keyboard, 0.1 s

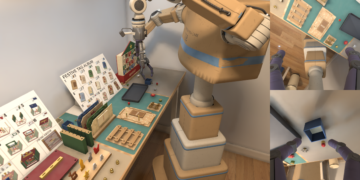R 73 615 1298, 23 93 -29, 78 0 63, 57, tips 0 -37 146, 0 36 147. L 9 299 828, 0 100 0, -14 0 99, 126, tips 0 75 146, 0 -74 147. Base. Camera 679, -2 49 87, 100 5 0

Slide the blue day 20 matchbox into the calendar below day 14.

R> d4 f1 s1 e9 l1
